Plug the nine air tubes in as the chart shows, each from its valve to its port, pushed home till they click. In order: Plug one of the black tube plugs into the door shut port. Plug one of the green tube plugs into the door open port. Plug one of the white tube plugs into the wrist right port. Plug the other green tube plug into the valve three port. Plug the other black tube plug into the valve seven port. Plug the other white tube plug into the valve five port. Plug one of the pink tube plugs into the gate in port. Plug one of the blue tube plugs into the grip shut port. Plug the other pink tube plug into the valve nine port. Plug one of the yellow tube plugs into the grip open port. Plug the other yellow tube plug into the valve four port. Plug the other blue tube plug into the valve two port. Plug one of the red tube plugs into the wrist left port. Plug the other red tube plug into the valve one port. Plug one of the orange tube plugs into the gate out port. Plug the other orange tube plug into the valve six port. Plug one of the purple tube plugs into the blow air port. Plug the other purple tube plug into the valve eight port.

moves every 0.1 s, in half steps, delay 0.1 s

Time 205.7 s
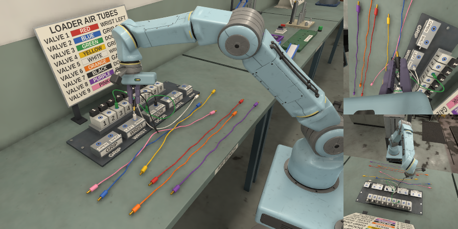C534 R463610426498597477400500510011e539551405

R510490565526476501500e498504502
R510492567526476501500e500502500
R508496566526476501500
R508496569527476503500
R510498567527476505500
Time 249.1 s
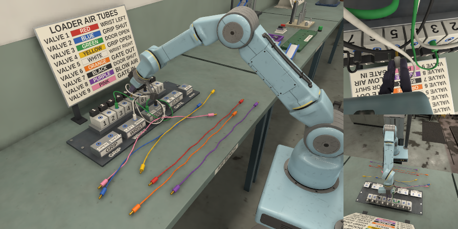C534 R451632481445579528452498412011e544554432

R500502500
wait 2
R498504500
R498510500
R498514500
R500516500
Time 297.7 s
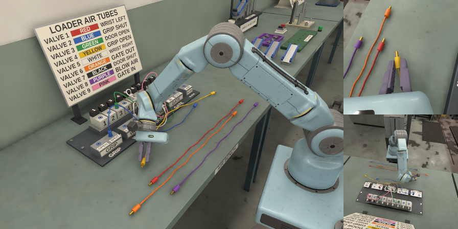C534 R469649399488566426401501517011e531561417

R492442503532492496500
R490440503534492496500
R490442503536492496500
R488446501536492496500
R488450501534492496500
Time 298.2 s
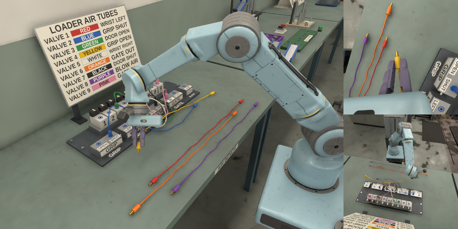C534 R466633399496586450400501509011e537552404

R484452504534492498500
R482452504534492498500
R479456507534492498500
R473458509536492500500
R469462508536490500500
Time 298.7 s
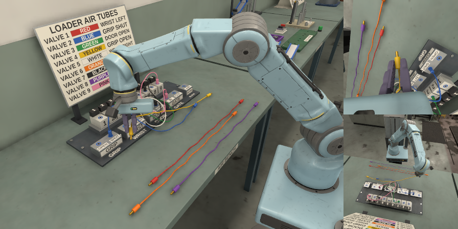C534 R461620401500598480400501502011e539551394

R463468511534490502500
R457480513534492502500
R454488516534492502500
R452500518534492502500
R452508520535492504500
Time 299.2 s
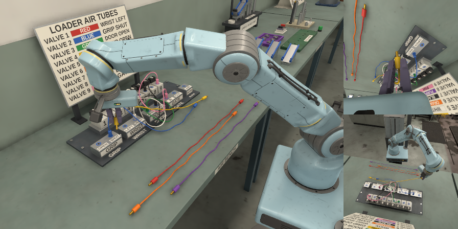C534 R450614404499599513400500493011e532558387

R454516522535492504500
R456522523535492504500
R457530525535492506500
R459534527535492506500
R461542527535490506500
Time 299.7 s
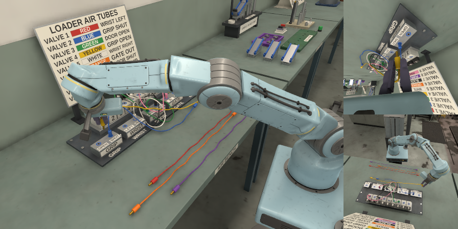C534 R437620411493589544401500485011e523572382

R465550526533492506500
R470558522521496506500
R476560517508498503500
R486550514
R493534505
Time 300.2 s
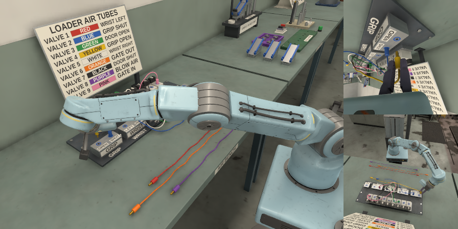C534 R429634417488579561402499481011e517585379

R498520502
R500510502
hold
hold
hold
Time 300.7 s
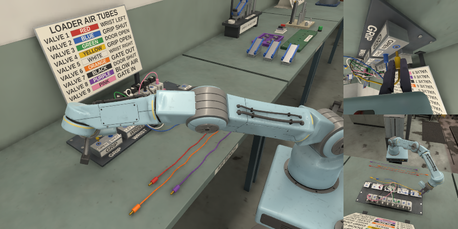C534 R429638417487579560402499481011e516588379

R498504500500498500500
R498510500502498500500
R500516500
R500516498
R500520500
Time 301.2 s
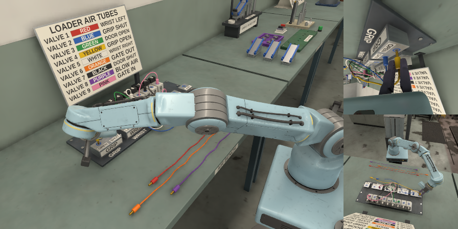C534 R428640417487578561402499480011e516588379

R500526500
R500536500
R500536500
R500534500
hold
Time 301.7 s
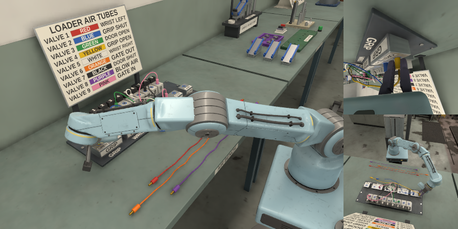C534 R428644417486577562402499479011e515590377

hold
R498516502498500498500
R498506502500500500512
R498504500
hold
hold
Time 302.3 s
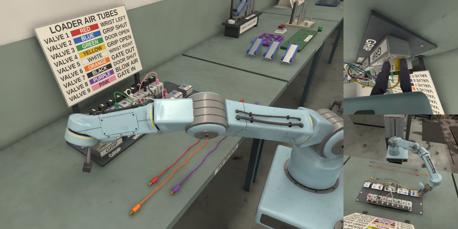C534 R428645417486577562402499479023e515591377

R500498500
R498492496
R497480488
R500462480
R505442477
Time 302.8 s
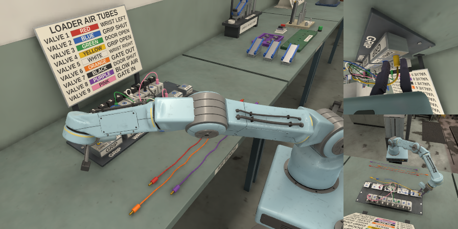C534 R428642416486577562402499479023e515590377

R506420481
R505408489498498498500
R515412506492490497500
R527428521488480497500
R540446529483474496500
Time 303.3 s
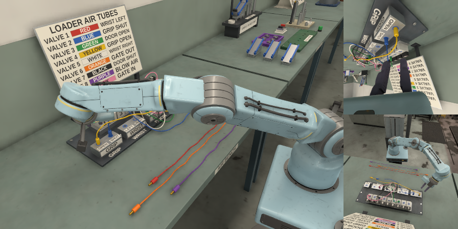C534 R431620414484580558403499474023e519580378

R546466535481472492500
R549482540481470492500
R549490540483468492500
R551494536483468490500
R549498536482470488500
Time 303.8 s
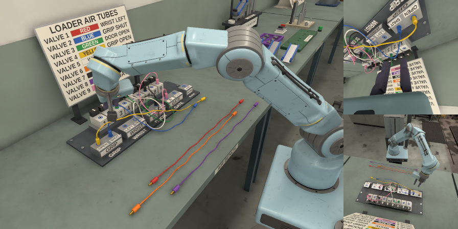C534 R443612424476589538415499448023e534556387

R547500537484470488500
R545502535484470488500
R545502535484470486500
R545504535486470484500
R545506535486470484500
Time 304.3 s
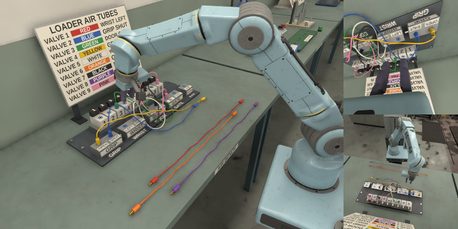C534 R456613434480596517433499425023e543546402

R544506533488470483500
R543506535490470483500
R542508533490470483500
R542510533490470481500
R542510533492470481500
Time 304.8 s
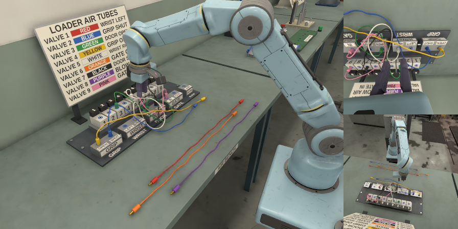C534 R467614443491599504455500411023e547545413

R540508531494470481500
R540510531494470481500
R540512533496470480500
R540512533498470480500
R542510531498470480500
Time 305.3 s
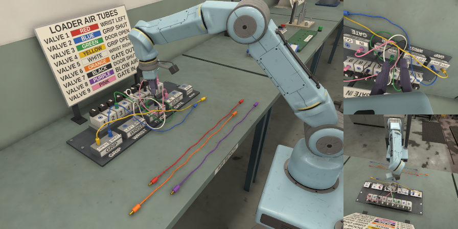C534 R480617453511599498486500401023e547547421

R540512531498470480500
R542514533500470480500
R540514533502470480500
R542514533504470479500
R542514533504470479500
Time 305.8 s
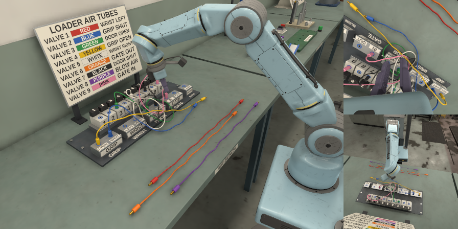C534 R491621462530595504515499401023e547549425

R542514533506470479500
R540516533508470481500
R542518533508470483500
R545518535508470481500
R545518535510470481500
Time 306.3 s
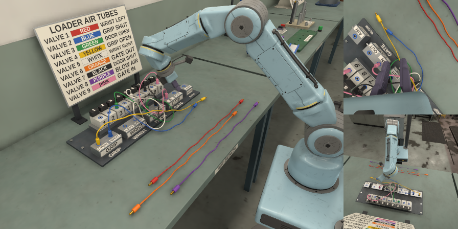C534 R503625471543588520542500409023e547548425

R542520533510468483500
R545522535512468484500
R543524535512470484500
R545526535512470484500
R545528535514470486500
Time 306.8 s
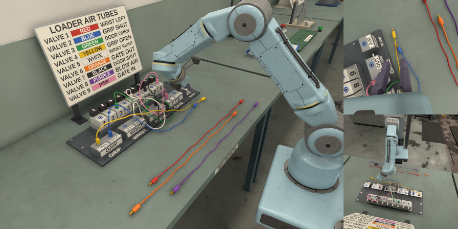C534 R514631480548578540565500424023e549547424

R545532535517470488500
R543536535517472488500
R538536532515474488500
R529536527511478491500
R521530520507486495500
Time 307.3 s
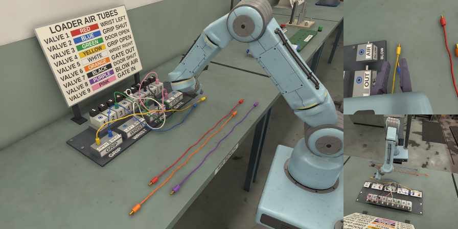C534 R526641491541564564584500446023e548547424

R512524515504492500500
R505516509502496500500
hold
R500502502
hold
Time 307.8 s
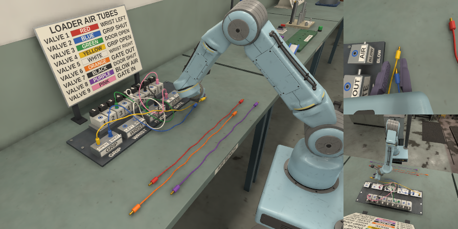C534 R529646494539562568587500451023e546549425

hold
hold
R505506507
R510514517
R515526526500502500500
R518534530
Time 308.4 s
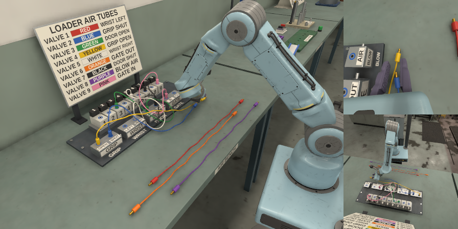C534 R530648496539562568587500451023e546550426

R513534523
R507526509
R502518502500500502500
R500512500
hold
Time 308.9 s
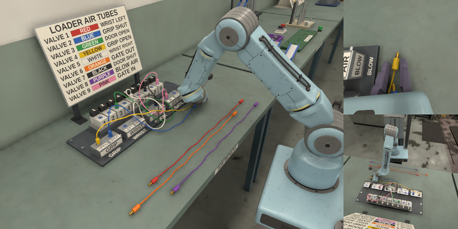C534 R533655500539562568587500450023e542555431

hold
R500500500500500500477
hold
hold
hold
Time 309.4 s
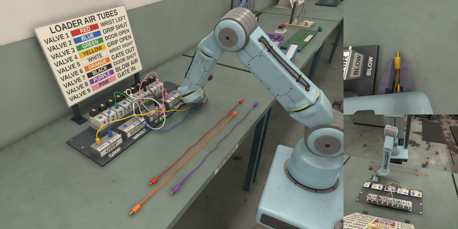C534 R532656500539562568587501450012e542556431

hold
hold
hold
hold
hold
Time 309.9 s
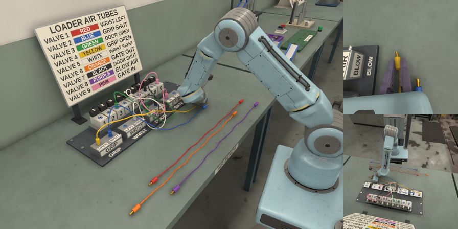C534 R532656500539562568587501450011e542556431

R500486498
R498472498498502502500
R494458497493510505500
R487446495487516508500
R483438492483520512500
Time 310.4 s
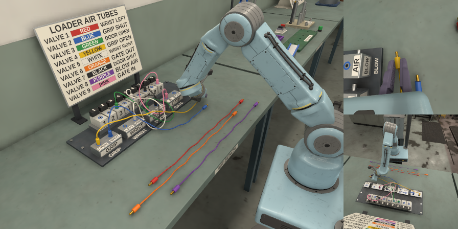C534 R531649500541566564584501446011e546552430

R478432488480524515500
R476432489480526517500
R474434487480526519500
R470440487480526519500
R468444488482526518500
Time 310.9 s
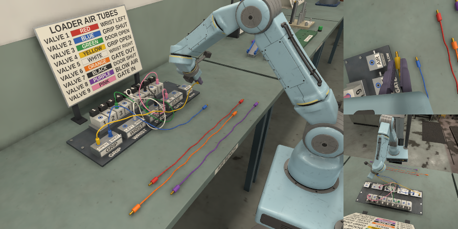C534 R525630497541581541569501428011e556544432

R466448486484526520500
R464452484484526520500
R460456483484526520500
R458460483487526522500
R455466481488524522500
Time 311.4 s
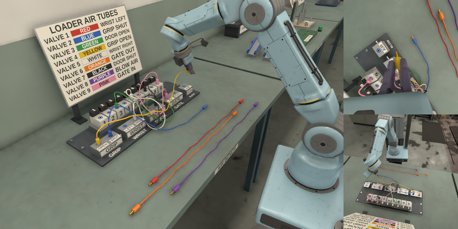C534 R514617492532593518549500413011e559543434

R451470480489524524500
R449476480489526524500
R449480478491526525500
R447486478493526525500
R445486476493526525500
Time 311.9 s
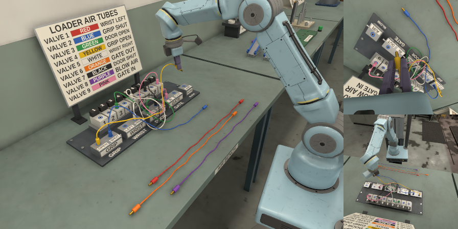C534 R501609486512599503527500404011e559544435

R443490477493524525500
R443494479495524527500
R443496479497526527500
R445498478499526526500
R443500477501526526500
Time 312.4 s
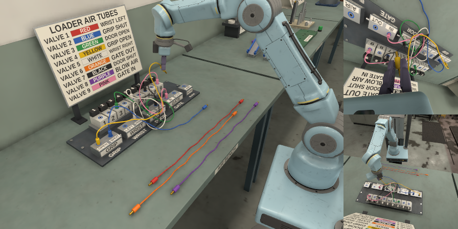C534 R485607480488599498503498400011e558545435

R441502477501524526500
R439506479501524526500
R437508481503526526500
R436514484505526526500
R436518488507526525500
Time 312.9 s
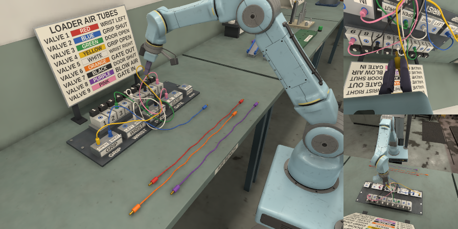C534 R468609474465593505479498402011e556544430

R437526494509526525500
R435534494509524525500
R437544499511524525500
R444556503511524523500
R454564504508516515500
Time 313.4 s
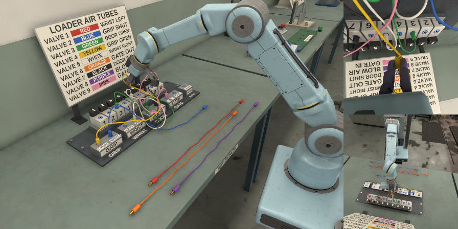C534 R452617472449583521459497409011e548548425

R468562504505506505500
R482552504502502502500
R492536501
R498522500
R498510500
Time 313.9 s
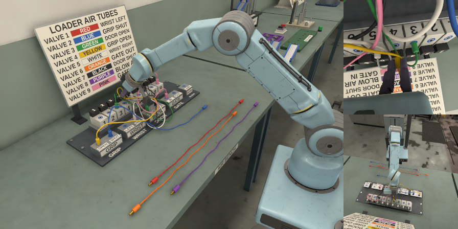C534 R445632473444578528452497412011e539556424

hold
hold
R500508500
R500514500
R498520500
R500522500
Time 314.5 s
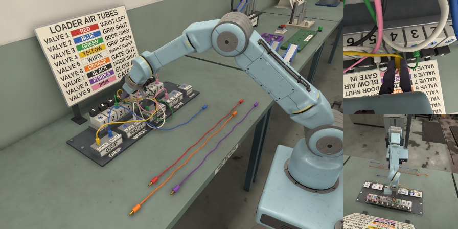C534 R444634473445578528452497412011e538557424

R502520502
hold
hold
R500510502
R500506500500500500500
R500502500
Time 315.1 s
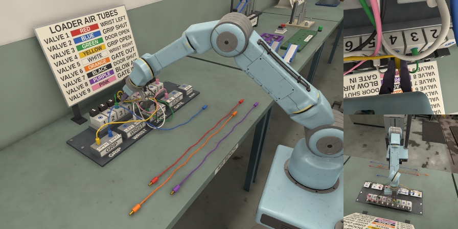C534 R444635472444578528452497412011e538557425

R500498500
hold
hold
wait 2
R498502500
R498506500
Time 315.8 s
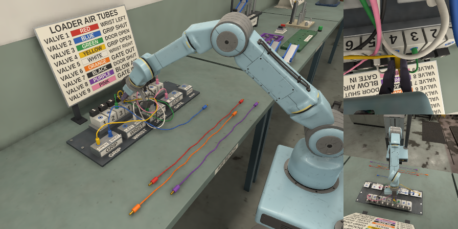C534 R444635472444578528452497412011e538557425

R500508500
R500510500
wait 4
R500510498
hold
R498510500
hold
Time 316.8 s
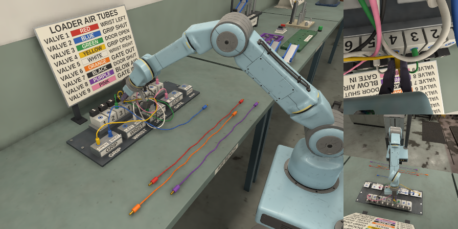C534 R444635472443577528452497412011e538557425

R498510502
R500508502
hold
R502510502
hold
R502510500
R504510500
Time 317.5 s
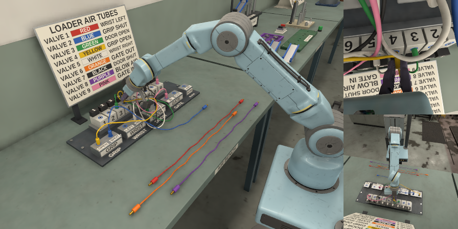C534 R444635472443577528453497412011e538557425

R504510498
R502510498
R500508496
R498510496
hold
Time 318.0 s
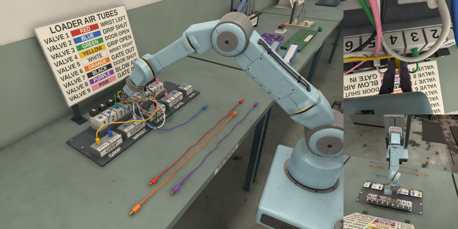C534 R444635472443577529452497412011e538557424

R496510497
R494508497
R492510497
R494510501
hold
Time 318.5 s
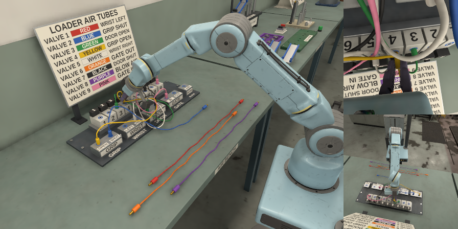C534 R444635472444577529452498412011e537557424

R496510502
R497510504
R499510506
R501510508
R503508508
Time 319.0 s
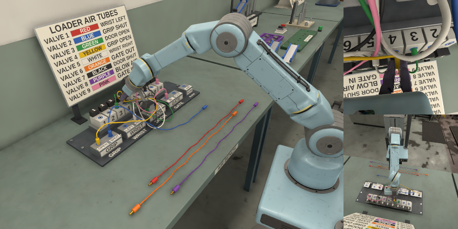C534 R444635472443577528453497412011e537557425

R505510505
R506510503
R500506500
R498506500
R498508500
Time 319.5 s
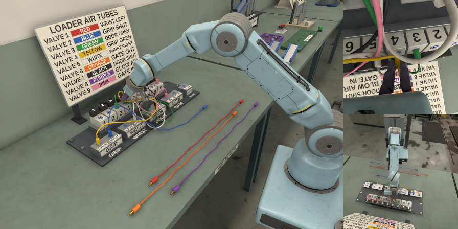C534 R444636473443577528453497412011e538557426

R498508500
R498510500
R500512500
R500514500
R500516500
